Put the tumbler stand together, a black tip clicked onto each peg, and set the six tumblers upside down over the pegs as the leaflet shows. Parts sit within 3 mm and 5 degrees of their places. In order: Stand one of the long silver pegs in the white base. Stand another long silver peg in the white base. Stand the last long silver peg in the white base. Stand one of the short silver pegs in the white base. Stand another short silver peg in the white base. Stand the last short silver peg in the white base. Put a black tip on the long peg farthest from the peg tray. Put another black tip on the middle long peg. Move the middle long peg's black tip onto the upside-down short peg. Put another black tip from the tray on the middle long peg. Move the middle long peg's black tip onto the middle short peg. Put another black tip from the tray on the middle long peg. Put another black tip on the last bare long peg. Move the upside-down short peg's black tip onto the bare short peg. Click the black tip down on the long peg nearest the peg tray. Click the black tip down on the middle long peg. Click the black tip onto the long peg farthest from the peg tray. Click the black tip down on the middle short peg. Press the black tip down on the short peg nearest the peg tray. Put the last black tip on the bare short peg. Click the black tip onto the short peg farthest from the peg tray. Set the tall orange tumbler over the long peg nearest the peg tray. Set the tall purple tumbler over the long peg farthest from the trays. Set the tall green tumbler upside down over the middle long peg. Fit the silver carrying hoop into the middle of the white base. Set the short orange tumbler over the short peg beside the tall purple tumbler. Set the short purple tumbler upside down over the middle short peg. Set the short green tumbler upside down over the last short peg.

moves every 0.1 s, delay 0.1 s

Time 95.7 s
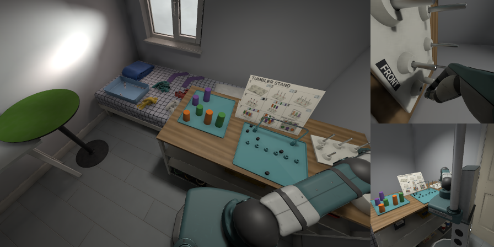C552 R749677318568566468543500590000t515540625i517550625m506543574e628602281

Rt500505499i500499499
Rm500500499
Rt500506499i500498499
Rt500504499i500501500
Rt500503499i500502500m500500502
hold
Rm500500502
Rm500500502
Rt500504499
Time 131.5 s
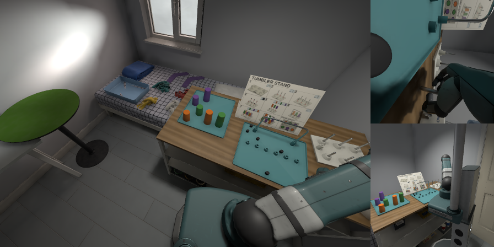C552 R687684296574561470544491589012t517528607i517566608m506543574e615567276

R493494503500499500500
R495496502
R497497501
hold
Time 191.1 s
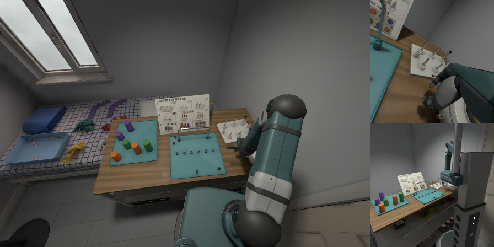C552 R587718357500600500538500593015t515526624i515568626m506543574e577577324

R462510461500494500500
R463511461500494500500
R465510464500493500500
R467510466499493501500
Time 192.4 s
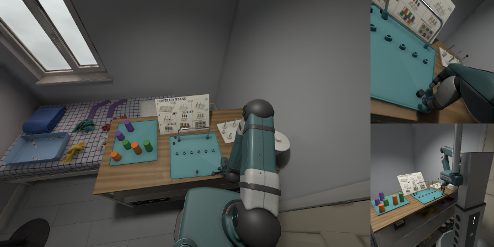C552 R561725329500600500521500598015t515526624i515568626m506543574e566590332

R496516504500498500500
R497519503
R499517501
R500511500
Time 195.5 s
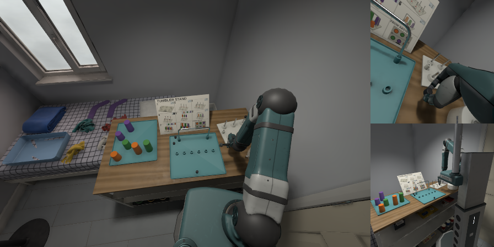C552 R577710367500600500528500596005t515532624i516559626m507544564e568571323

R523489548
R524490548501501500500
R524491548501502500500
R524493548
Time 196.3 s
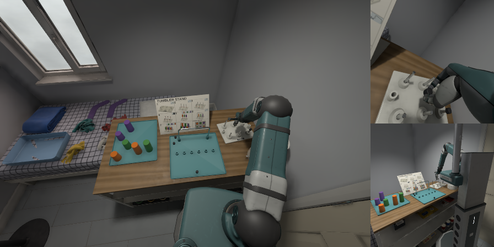C552 R598703411500600499532501595005t515532624i516559626m507545562e574586328

R515505531
R510506520501500500500
R506504511
R503502506501500500500
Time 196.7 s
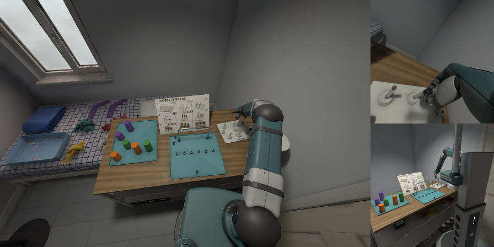C552 R604705423500600499533501594005t515532624i516559626m507545562e576597331

hold
hold
hold
R501504501
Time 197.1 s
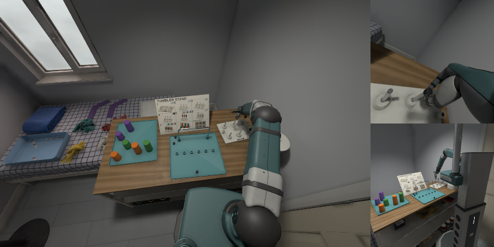C552 R604705424500600500533500594005t515532624i516559626m507545562e576597331

R502507502
R501509501
R500508500
R500506500
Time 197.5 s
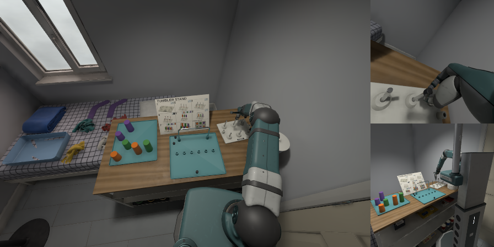C552 R605708425500600500533500594005t515532624i516559626m507545562e576600331

R500505500
hold
hold
hold
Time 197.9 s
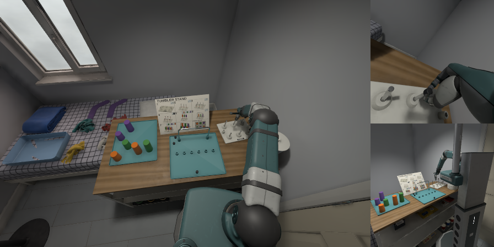C552 R605710425500600500533500594005t515532624i516559626m507545562e576602332

R500500500500500500500t501505499i501495499
Rt500499500i500499500
Rt500498500i500502500
Rt500496500i499504500
Rt500494500i499509499m500500502
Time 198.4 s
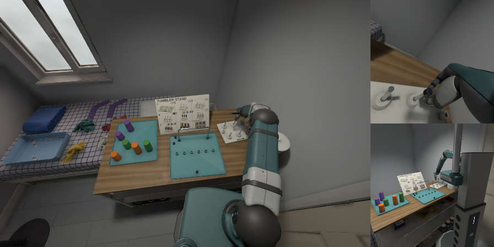C552 R605710425500600500533500594008t515529624i516561626m507545562e576602332

Rm500497504
Rt500498500i500504499m500500506
Ri500501500m500498506
R500495500t500501500m500500503
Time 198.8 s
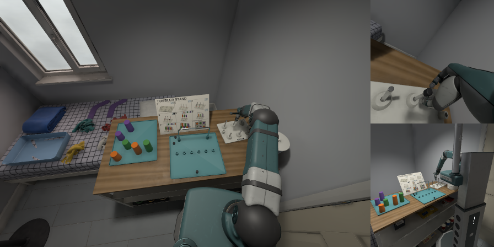C552 R605710425500600500533500594016t515525624i515568625m507544567e576602332

R500487500m500500502
R500481495501500500500m500500502
R500479486504501499500i500499500
R499488476507501497500m499500502
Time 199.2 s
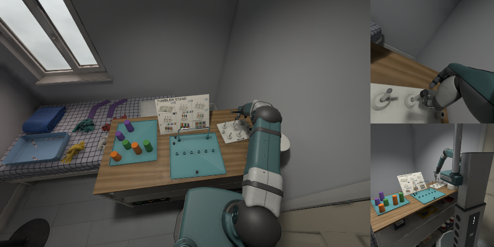C552 R605703422501600503534497594015t515526624i515569625m507543571e576593330

R499502466510501496500m499500502
R498517465512502496500m500500502
R498528472511502496500m500500502
R498529482509501497500m500501502
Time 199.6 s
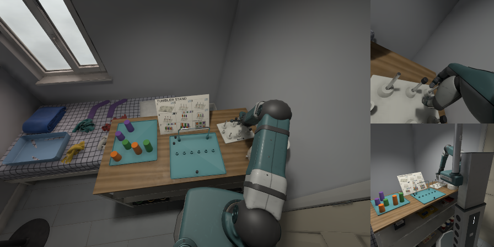C552 R604708410507598519535480592015t515526624i515568625m506543573e577588328

R498523490505500498500
R499514496503500499500
R500507498
R500504499
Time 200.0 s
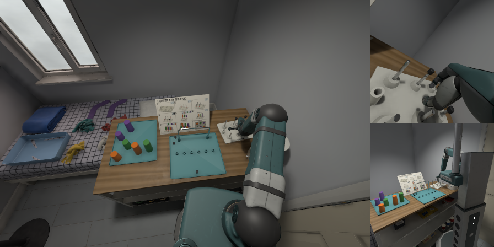C552 R604715408509597524535474590015t515526624i515568625m506543574e578593329

hold
hold
hold
R501491502498500500500
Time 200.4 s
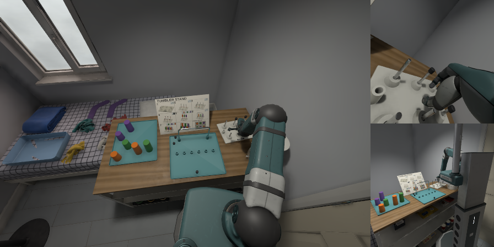C552 R604715407509597524535474590015t515526624i515568625m506543574e578594329

R502481506496499501500
R502471515492499503500
R501467524489499505500
R501474533488499505500
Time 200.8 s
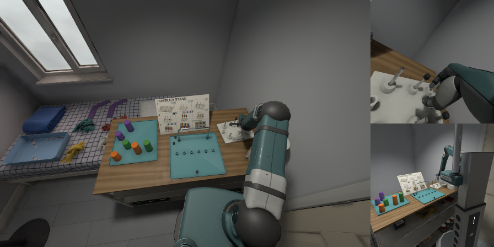C552 R604707412506598516535483592015t515526624i515568625m506543574e577589328

R500488535489498504500
R500504528491498503500
R500516517494499502500
R500518508
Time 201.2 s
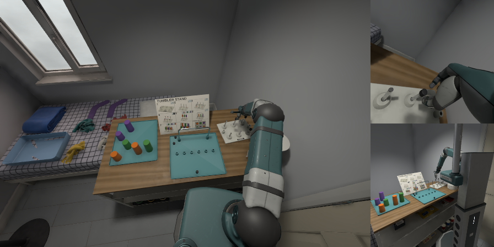C552 R604705424500600500533500594015t515526624i515568625m506543574e576597331

R500515502
R500509500
R500505500
R500503500
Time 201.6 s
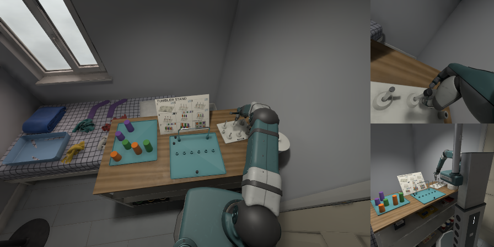C552 R604709425500600500533500594015t515526624i515568625m506543574e576601332

hold
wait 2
Rt500505500i500495500
hold
Ri500495500
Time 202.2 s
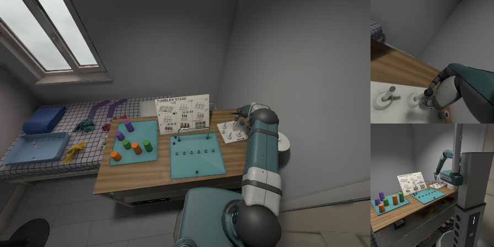C552 R604710425500600500533500594014t515526624i515567625m506543574e576602332

Rt500504500i501495500
Rt500504500i501495500
Rt500504500i501495500
Rt500502499i500497499
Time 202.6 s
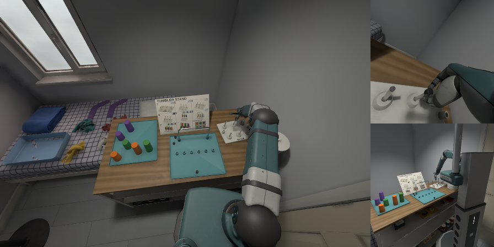C552 R604710425500600500533500594006t515531625i516561626m506543574e576601332

Rt501506498i501493497m500500498
R500500500t501509497i501491497m500500497
Rm500500497
R500496500m500500497
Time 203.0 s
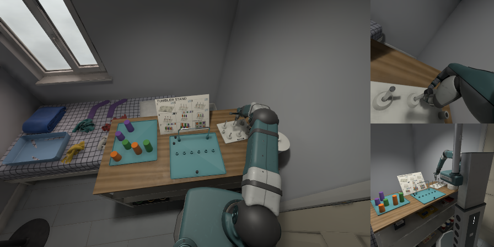C552 R604710425500600500533500594005t515532624i516560625m506544573e576601332

R500489500m500500497
R501483495i501491497m500500497
R503480486500501500500m500500497
R506487474500503500500
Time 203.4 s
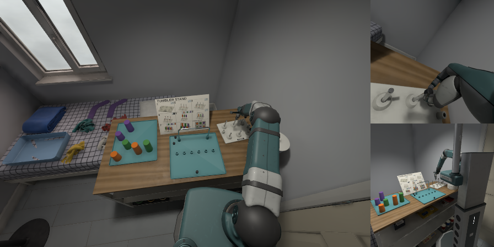C552 R604706424500600500533500594005t515532624i516560625m506544569e576597331

R509501463500504500500m500500497
R511515460499504500500
R510524462499504500500
R508525468499503500500m500500497
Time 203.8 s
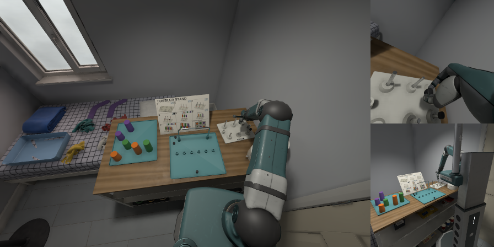C552 R608705411500600501537499593005t515532624i516560625m506544566e578587327

R505519478500502500500
R504511487
R503506493499501500500
R502503496
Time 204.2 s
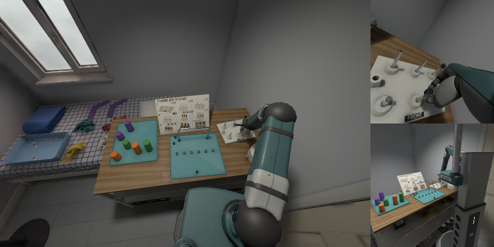C552 R610714400500600501541499591005t515532624i516560625m507544563e581589327

hold
R500500500
hold
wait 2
R499503500
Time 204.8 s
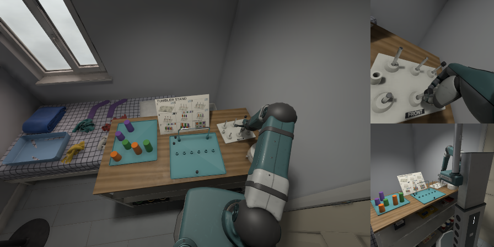C552 R610714399500600500541500591005t515532624i516560625m507544563e582589326

R499506500
R499508500
R500508500
R500506500
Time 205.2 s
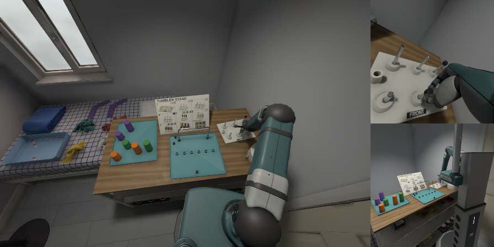C552 R610717399500600500541500591005t515532624i516560625m507544563e582591327

R500504500
hold
hold
hold
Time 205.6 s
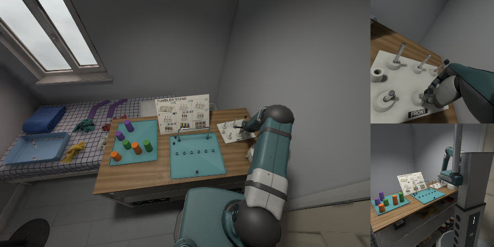C552 R610718399500600500541500591005t515532624i516560625m507544563e582592327

R500500500t500504499i500496499
Rt500501500i500499500
Rt500498500i500502500
Rt500496500i500504500
Rt500494500i500507500m500500502
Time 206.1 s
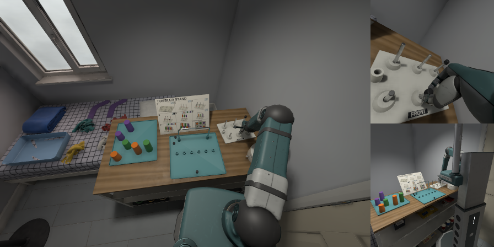C552 R610718399500600500541500591007t515530624i515562626m507544563e582592327

Rm500498504
Rt500498500m500499507
Rm500500504
R500495500m500500503
